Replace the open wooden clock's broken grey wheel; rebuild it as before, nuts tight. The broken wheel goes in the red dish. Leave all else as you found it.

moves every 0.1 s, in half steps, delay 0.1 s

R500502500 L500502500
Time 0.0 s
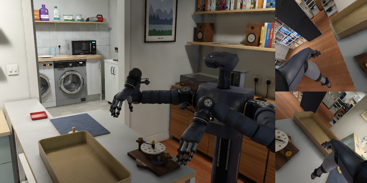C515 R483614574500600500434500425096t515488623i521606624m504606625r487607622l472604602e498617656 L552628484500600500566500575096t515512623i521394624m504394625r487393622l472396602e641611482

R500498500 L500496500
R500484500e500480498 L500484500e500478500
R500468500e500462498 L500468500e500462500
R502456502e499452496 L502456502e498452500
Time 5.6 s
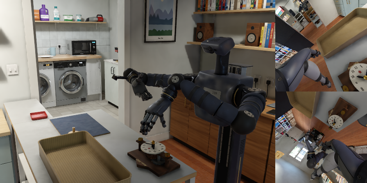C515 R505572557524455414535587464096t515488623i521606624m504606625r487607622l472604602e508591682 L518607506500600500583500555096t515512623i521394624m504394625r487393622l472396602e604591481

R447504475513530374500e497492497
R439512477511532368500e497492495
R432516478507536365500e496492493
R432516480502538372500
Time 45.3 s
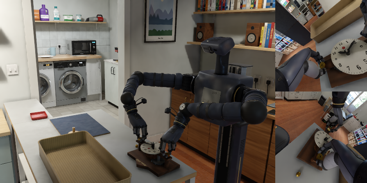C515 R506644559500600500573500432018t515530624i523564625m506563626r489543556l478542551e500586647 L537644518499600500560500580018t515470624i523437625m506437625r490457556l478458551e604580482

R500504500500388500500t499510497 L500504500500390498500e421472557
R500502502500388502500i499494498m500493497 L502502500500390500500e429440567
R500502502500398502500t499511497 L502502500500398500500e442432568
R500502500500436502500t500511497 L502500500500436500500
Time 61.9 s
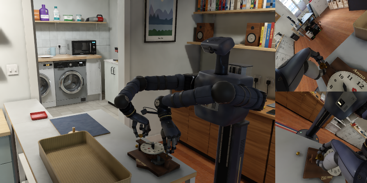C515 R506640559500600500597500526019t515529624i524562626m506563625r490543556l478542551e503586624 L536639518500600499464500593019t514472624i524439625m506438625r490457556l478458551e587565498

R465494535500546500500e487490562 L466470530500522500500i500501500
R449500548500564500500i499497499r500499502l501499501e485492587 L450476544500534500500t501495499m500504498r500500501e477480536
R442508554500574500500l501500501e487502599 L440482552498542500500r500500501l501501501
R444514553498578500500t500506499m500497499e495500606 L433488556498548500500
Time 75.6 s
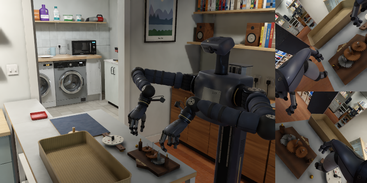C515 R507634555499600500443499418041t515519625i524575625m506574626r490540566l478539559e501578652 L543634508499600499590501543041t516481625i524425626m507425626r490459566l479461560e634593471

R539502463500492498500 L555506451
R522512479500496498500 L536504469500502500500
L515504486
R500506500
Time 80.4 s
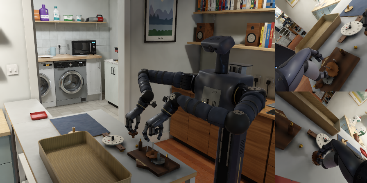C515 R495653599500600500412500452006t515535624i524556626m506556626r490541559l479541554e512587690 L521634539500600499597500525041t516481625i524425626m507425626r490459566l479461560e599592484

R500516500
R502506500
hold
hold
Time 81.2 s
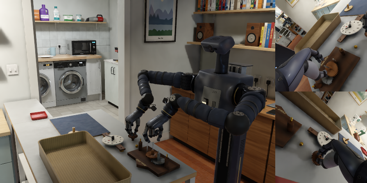C515 R495655599500600500412500452007t515534625i524557626m506556626r490541559l479541554e512588689 L521638539500600499597500525031t515476625i524430626m507430626r490459566l479461560e600595484

R500486500t500497500i500504500m500504500 L500552498t500495500i500507500m500506500
R500470498t500496500i500504500m500505500 L500552500t500495500i500507500m500506500
R501462494498496500500t500489500i500512500m500512500r500500502l500499502 L500544500t500495500i500507500m500506500
R499462486498490500500t500487499i500515499m500515499l500499504 L500536500t500495500i500507500m500506500
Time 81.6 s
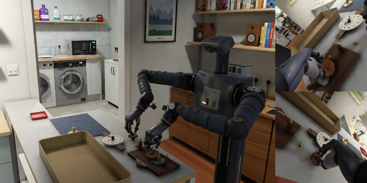C515 R495650598500600500412500452016t515530625i524561626m506561626r490541559l479541554e513586690 L521648539500600500597500525017t515470625i524439626m507437626r490459566l479461560e600601485

R495462468500482500500t500491499r500500502 L500526500t500494499i500507499m500506499
R493462452500474500500r500500502l501499504 L500516500t500494499i500507499m500506499e500500500
R494460444500468500500t500499500i500501500r500500502l501500502 L500510500t500499500i500502500m500506500e500494498
R492460446500468500500r500500502 Lt500496499i499503499m500501499r500500499
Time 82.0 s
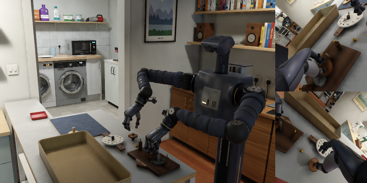C515 R494642591500600500421500438040t515519624i524575625m506575625r490541562l479539558e510583686 L521653539500600499597500525007t515467625i525446626m507444625r490459566l479461560e600603485

R494466456500474500500r500500502l500500501 Lt501491497i498504498m499502498r500500497l500499498
R497476468500482500500r500500502 Lt501489497i498505498l501500497
R498488482500490500500r500500502 Lt501491497r500500497l501500497
Lr500500497l501500497
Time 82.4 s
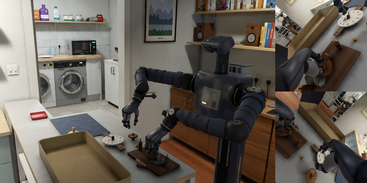C515 R493634582500600500433500425041t515519624i524574625m506575625r490541565l478539560e508581681 L521653539500600499597500525006t515466624i524445626m506444625r490459563l479461557e600603485

Lt501493498i499505498r500500497
Lt501494498i499504498m500502499r500500497l500500498
Ll500499498
Lr500499498
L502492500t501494499l500499499
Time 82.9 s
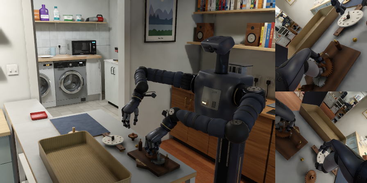C515 R493634582500600500434500425041t515519624i524574625m506575625r490541566l478539560e508581681 L521653539500600499597500525006t515466624i524445625m506444625r490459559l479460554e600603485

L502474500
L500456500
L500446500
L500442500
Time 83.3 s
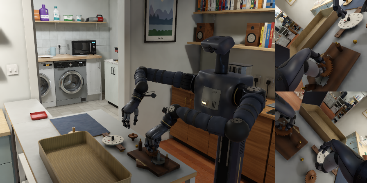C515 R493634582500600500434500425041t515519624i524574625m506575625r490541566l478539560e508581681 L521646539500600499597500525006t515466624i524445625m506444625r490459559l479459553e600599484

L500440500e497462497
L500442500t500493498i499505499r499499500e496460499
L500444500r499499499e499462496
R506502490500498500500e497492495 L502452491500502500500t501492498l500499499
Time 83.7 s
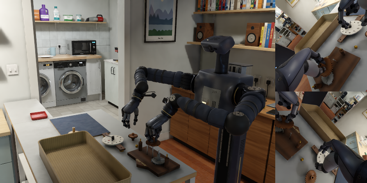C515 R493634582500600500434500425041t515519624i524574625m506575625r490541566l478539560e508581681 L521633539500600500597500525006t515466624i524445626m506444625r490458558l479459553e599591484

R519500473500492500500 L503464475500504500500i499505498
R532498452500484500500 L504482452500506500500m500503499r500499499
R546498432500478500500 L506500425500508500500
R553496418500476500500e478486429 L507506410502510500500
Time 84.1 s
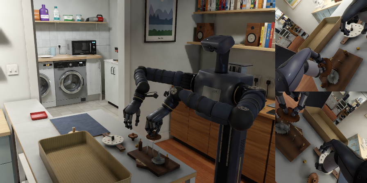C515 R498634574500600500440500420041t515519624i524574625m506575625r490541566l478539560e504579672 L522626531500600499598500521006t514465624i524445626m506444625r490457557l478459552e606588480

R558496413500474500500e480482420 L508508406502514500500
R559494415500472500500e485484415 L508508408500514500500i499505498r500500499l500500499
R559494415500468500500e489492414 L506508408500514500500
R559498415498470500500e493496415 L507508412500514500500
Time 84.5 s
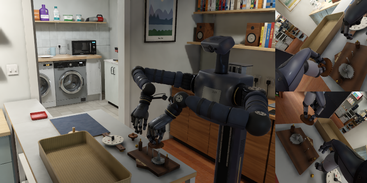C515 R510632555500600501459500409041t515519624i524574625m506575625r490541566l478539560e501576653 L523627511500600500599500511006t514465624i524446626m506444625r490457557l478458552e619590474

R557500415498474500500e499492414 L506506419498512500500i498505498
R556500420500478498500e504492417 L505506433498508500500
R551502425500478500500 L504506452500506500500
R540506442498482500500 L502504473500504500500
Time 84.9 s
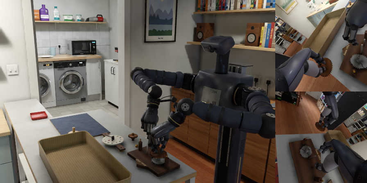C515 R523632537500600501477501403041t515519624i524574625m506575625r490541566l478539560e502576634 L524628494500600500600500503006t514465624i524445625m506444625r490457556l478458551e626591472

R523514466498490500500 L500502490
R511516487498496500500
R503510497
L500502502
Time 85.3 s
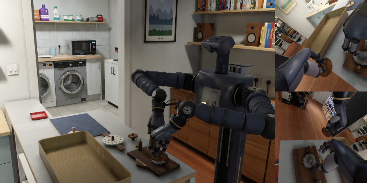C515 R528634530500600500484500401041t515519624i524574625m506575625r490541566l478539560e502578629 L524629492500600500600500502006t514465624i524445625m506444625r490457556l478458551e626591472

hold
hold
R500514500t500505500i500495500m500496500
R500526500
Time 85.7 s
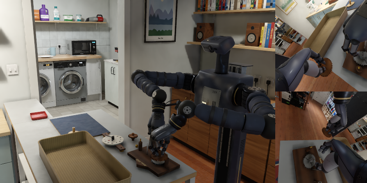C515 R528634530499600500484499401040t515519624i524574625m506575625r490541566l478539560e502578629 L524629492500600500600500502006t514465624i524445625m506444625r490457556l478458551e626592472

R500542500i500495500m500496500
R500554500t500504500i500495500m500496500
R500560500i500495500m500496500e499524496
R500556500500498500500t500504500i500495500m500496500e501522494
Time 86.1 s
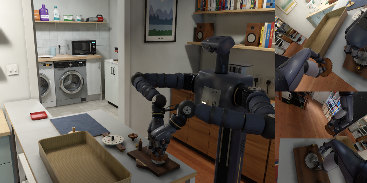C515 R528644530500600500484500401028t515525624i524567625m506569625r490541566l478539560e502584628 L524629492500600500600500502006t514466624i524445625m506444625r490457556l478458551e626591472

R502550502t500504500i500495500m500496500e501524494
R502542502t500504500i500495500m500496500e500520500
R500528500t500504500i500495500m500496500
R500518500t500504500i500495500m500496500
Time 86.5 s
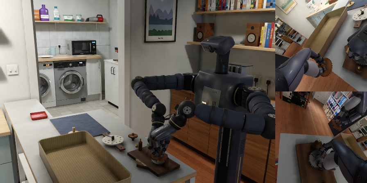C515 R528654530500600500485500401018t516530624i524561625m506564625r490541566l478539560e502589627 L524629492500600500600500502006t514466624i524445625m506444625r490457556l478458551e626592472

Rt499504500i500495500m500496500
R500504500500502500500t499504500i500495500m500496500
Rt500504500m500496500
Rt500499500i499500500m500496501
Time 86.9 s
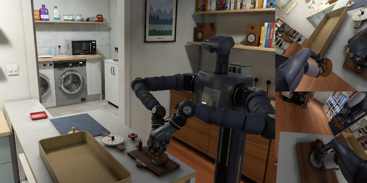C515 R528655530500600500484500401009t515533625i524556626m506559625r490541566l478539560e502590627 L524629492500600500600500502006t514466624i524445625m506444625r490457556l478458551e626592472

Rt500503499i499497499m500500499
Rt501508497i499495498m500498498r500500498l501500498
Rt501508498m500499498r500500497
Rm500498499r500500497l501500497
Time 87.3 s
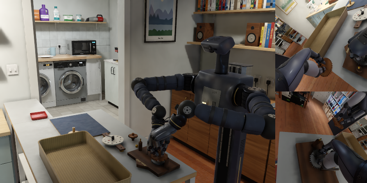C515 R528656530500600500484500401007t515535624i524555626m506559625r490541565l479539559e502590627 L524629492500600500600500502006t514466624i524445625m506444625r490457556l478458551e626592472

R500490500t500506499r500500497
R500472500i499497499m500497499r500500497l500500497
R498458500r500500497
R498448500t500506498l500501498
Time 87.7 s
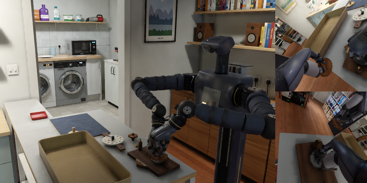C515 R528651530500600500484500401007t515535624i524554625m506559625r490540561l479539555e502587628 L524629492500600500600500502006t514465624i524445625m506444625r490457556l478458551e626592472

R500442500i499496499r500501498e501456504
R500444500t500507498m500496499r500501498l500501498
R498442500t500508498
R494438501t501508498i499496499m500495498r500501498l500501498 Lt502491497
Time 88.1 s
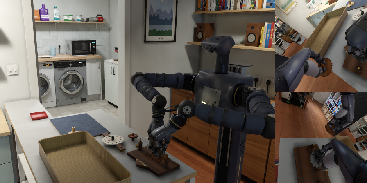C515 R528639530500600500484500401006t515535624i524554626m506559625r490541558l478540553e502579629 L524629492500600500600500502006t514466624i524445625m506444625r490457556l478458551e626592472

R478446503500506500500
R454468504500516500500l500501499
R431494505500524498500m499494498r499501499
R413516507500528498500e497500515
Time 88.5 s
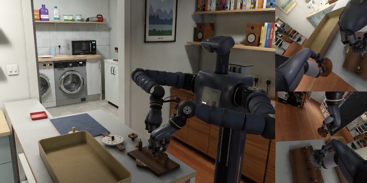C515 R521629530500600500476500403006t515535624i524553626m507559625r490542557l478541551e502575632 L525629492500600500600500502006t515465624i524445626m506444625r490457556l478458551e626592472

R412534508500530500500
R422546507500530502500t500507498i499497499m500496498
R428560506500530500500t500508498m500495498
R423566505500532500500t500507498m500496498
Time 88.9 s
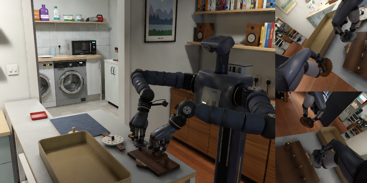C515 R502637532500600500455500411005t515535624i524553626m506558625r489543556l478542551e501580633 L524629492500600500600500502006t515465624i524445626m506444625r490457556l478458551e626591472

R424566507500530502500t500506498r500500501l501500501
R430560508500526502500i499498499
R448554506500518500500t500507498i499497499e500522492
R468554503500512500500t501508498m500495498e502518491
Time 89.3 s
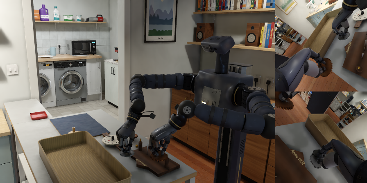C515 R486650533501600500437501422006t515535624i524553626m506558625r490543557l478542552e501587631 L524629492500600500600500502006t515465624i524445626m506444625r490457556l478458551e626591472

R484548500
R494538499t500506498i499498499m500496498
R498524500498502502500l500499500
Rr500500501l500499501
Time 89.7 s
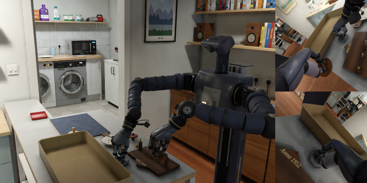C515 R483659533500600500434500425006t515535624i524553626m506558625r490543557l478542552e502591630 L524629492500600500600500502006t515465624i524445626m506444625r490457556l478458551e626591472

hold
R502502500
hold
Rt500503499i500499499m500498499
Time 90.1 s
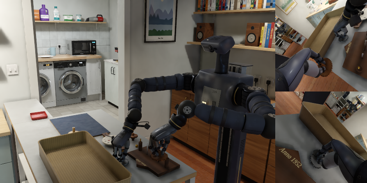C515 R483660533500600500434500425006t515535624i524553625m506558625r490543558l478541553e502591630 L524629492500600500600500502006t515465624i524445626m506444625r490457556l478458551e626591472

Rt501500500i500501500m500500501
Rt500499500i500502500m500502500
Rt500497500i500503500m500503500
R500494500t500496500i500504500m500504499
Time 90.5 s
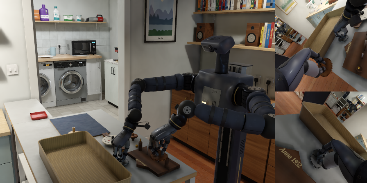C515 R483660533500600500434500425009t515533624i524555625m506560625r490543558l478541553e502591630 L524629492500600500600500502006t515465624i524445626m506444625r490457556l478458551e626591472

R500480502t500492500i500512500m500507500r500499502l500500501
R500466502t500486500i500518500m500514500r500500503l501498503
R500458500t500490500m500511500r500501503
R495456505r500500503l501499503
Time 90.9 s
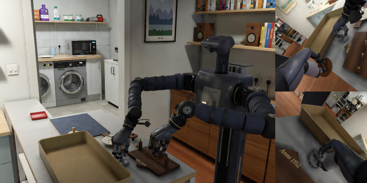C515 R483654533500600500434500425034t515522624i524570625m506571625r490542561l478539555e501588631 L524629492500600500600500502006t515465624i524445626m506444625r490457556l478458551e626591472

R487458513500502500500e497468515 Le500500500
R473460527500506500500r500500502l500500502
R455462545500510500500r500500502l500500502
R442464560500512498500
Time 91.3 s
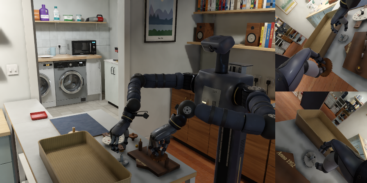C515 R479645538499600500431499427040t515519624i524575625m506575625r490542563l479539558e501583637 L525629492500600500600500502006t515465624i524445626m506444625r490457556l478458551e626592472

R435466566500512498500r500499501
R431474569502514500500e501480549
R430484571502518500500r500499501 Le502498500
R428492572500522500500 Lt501492498i499506498m500504498
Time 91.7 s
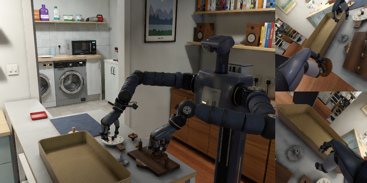C515 R464638552500600500424500435041t515519624i524575625m506575625r490541565l478539559e500580648 L524629492500600500600500502006t515465624i524445626m506444625r490457556l478458551e626592472

R426498574500520502500r500499501
R429504575500518500500
R426502574500518500500
R426502572500518500500
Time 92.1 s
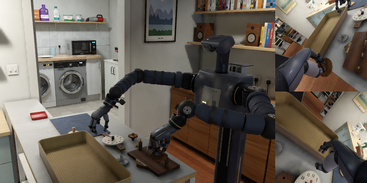C515 R448637569500600500415500447041t515519624i524575625m506575625r490540566l478539559e501581657 L524629492500600500600500502006t514466624i524446625m506444625r490457556l478458551e626592472

R428502572500518500500
R428502573500518502500
R426502574500518502500e503498512
R428502572500518500500e503496505
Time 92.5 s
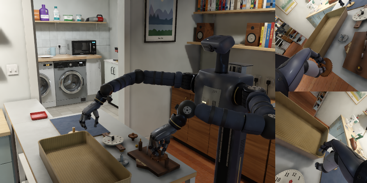C515 R431637585500600500409500459041t515519624i524575625m506575625r490540566l478539559e501582660 L524629492500600500600500502006t514466624i524446625m506444625r490457556l478458551e626592472

R431500569500516500500
R436504563500516500500
R443508558500516502500
R448518553502514502500
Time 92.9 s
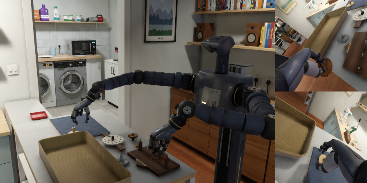C515 R416637600501600499404500472041t515519624i524575625m506575625r490540566l478539559e501584659 L524629492500600500600500502006t514466624i524446625m506444625r490457556l478458551e626592472

R448534553502512500500
R453542545500510500500
R467536534500508502500
R482522518
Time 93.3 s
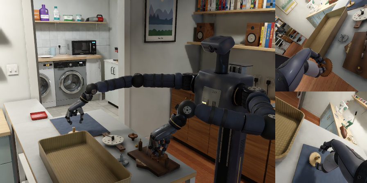C515 R406644611501600500402501480041t515519624i524575625m506575625r490540566l478539559e500590653 L524629492500600500600500502006t514466624i524446625m506444625r490457556l478458551e626592472

R494510508
hold
hold
R498508500t500504500i500496500m500496500
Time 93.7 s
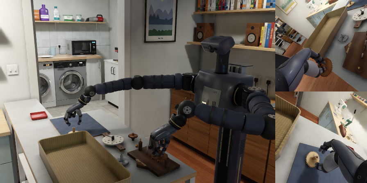C515 R404646612500600500402500481041t515519624i524575625m506575625r490540566l478539559e500591652 L524629492500600500600500502006t514466624i524446625m506444625r490457556l478458551e626592472

R498514498t500505500i500495500
R497524497t500505500i500495500m500496500
R498530498t500504500i500495500m500496500
R498532498t500504500i500495500m500496500
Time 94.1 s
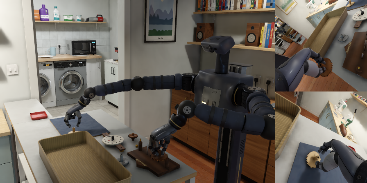C515 R404651612500600500402500481029t515525624i524569625m506570625r490540566l478539559e500593649 L524629492500600500600500502006t514466624i524446625m506444625r490457556l478458551e626592472

R498532498t500504500i500495500m500496500
R500528500t500504500i500495500m500496500
R500522500t500504500i500495500m500496500
R500516500t500504500i500495500m500496500
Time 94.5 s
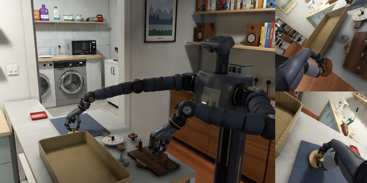C515 R404656612500600500402500481019t515530624i524562625m506564625r490540566l478539559e500596647 L524629492500600500600500502006t514466624i524446625m506444625r490457556l478458551e626592472

R500512500t500504500i500495500m500496500
R500506500500502500500t500504500i500495500m500496500
Rt500504500i500495500m500496500
Rt500505500i500495500m500496500
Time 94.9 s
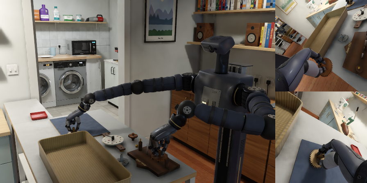C515 R404658612500600500402500482009t515534625i524556626m506559625r490540566l478539559e501597646 L524629492500600500600500502006t514466624i524446625m506444625r490457556l478458551e626592472

Rt500499500i500499500m500496500
Rt500502499i499498499m501500500
Rt501508498i499496499m500499499r500500499
R500500500t501509498i499496499r500500497l501500498
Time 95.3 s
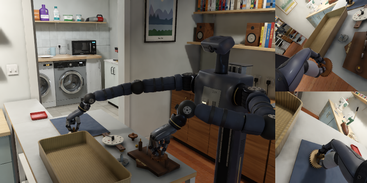C515 R404658612500600500402500481007t515534625i524555626m506558625r490540566l478539559e501597646 L524629492500600500600500502006t514466624i524446625m506444625r490457556l478458551e626592472

R500492500m500497499
R500482500r500500497l501500497
R500472500i499495498m500497498r500500497
R502466500r500500497l500500498e496468511
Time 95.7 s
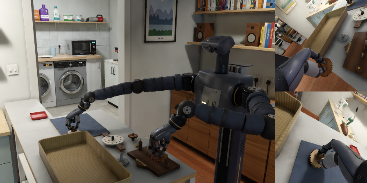C515 R404654612500600500402500482006t515535625i524555626m506558625r490540562l479539556e500595648 L524629492500600500600500502006t514466624i524446625m506444625r490457556l478458551e626592472

R509454494500498500500r500500497l500501498e499464525
R520442487500494500500e498462537 Le502494500
R536432478500492500500r500501498l500501498e505456550
R550426468498490500500t502508497e506450552
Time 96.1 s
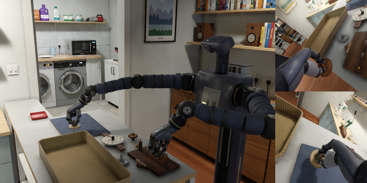C515 R408641609500600500402500478006t515535625i524555626m506558625r490540559l479540554e500587656 L524629492500600500600500502006t514466624i524446625m506444625r490457556l478458551e626591472

R560444464500490500500m500497499r500501498l500501499
R559464462500490498500t502509497m500496499r500501498l500501499 Lt502491497i498506498m500503499
R551482464500484498500i498495498l500501499
R548494467500476500500r500501499l500501499
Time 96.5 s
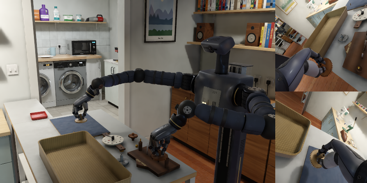C515 R420632601499600500405500469006t515536624i524555626m506558625r490542557l478541552e502581664 L525629492500600500600500502006t515465624i524445626m506444625r490457556l478458551e626592472

R561500460500474498500
R575498450500476498500
R584496444500476500500e506486517
R589496441500474500500
